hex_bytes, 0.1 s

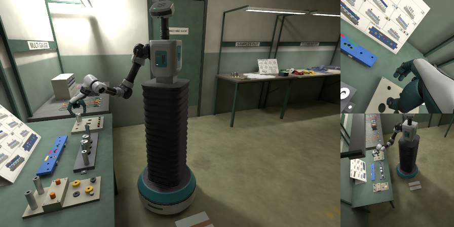R -592 413 1026, 0 100 -1, -96 0 -28, 48, tips 15 15 125, 24 78 125, 6 78 126, -10 40 66, -21 39 59. Base. Camera 555, 0 38 93, 100 0 0

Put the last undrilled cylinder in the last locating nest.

6E487381D7DE8058A47E3800800800800800800800800800800800800800800800800800800
